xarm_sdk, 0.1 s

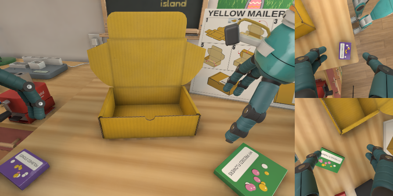R 421 -165 106, 24 16 -96, 90 -41 16, 114, tips 0 -67 145, 12 65 147, -12 64 147. L 362 231 104, -10 -23 -97, -90 43 -1, 91, tips 0 57 146, 12 -52 147, -12 -52 147. Base. Head 0 32. Camera 196 0 267, 85 0 -53, 0 -100 0
right.set_servo_cartesian([421.0, -165.0, 105.8, 170.7, -14.2, 67.7])
right.set_gripper_position(771)
right.move_thumb(0.0, -66.9, 145.4)
right.move_index(11.5, 64.8, 146.7)
right.move_middle(-11.5, 64.3, 146.5)
left.set_servo_cartesian([362.2, 231.5, 103.9, -179.4, -14.6, -115.7])
left.set_gripper_position(616)
left.move_thumb(0.0, 57.0, 145.8)
left.move_index(11.5, -51.5, 146.9)
left.move_middle(-11.5, -51.5, 147.0)
base.move(0.0, 0.0, 0.0)
head.move(0.1, 32.0)

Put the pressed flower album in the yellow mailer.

right.set_servo_cartesian([403.1, -173.1, 105.6, 172.1, -9.7, 83.4])
right.set_gripper_position(656)
right.move_thumb(0.0, -52.9, 148.4)
right.move_index(11.5, 54.8, 148.7)
right.move_middle(-11.5, 53.3, 148.5)
left.set_servo_cartesian([362.2, 231.5, 103.9, -179.4, -14.7, -115.7])
left.set_gripper_position(555)
left.move_thumb(0.0, 50.0, 145.8)
left.move_index(11.5, -47.5, 147.0)
left.move_middle(-11.5, -47.5, 147.0)
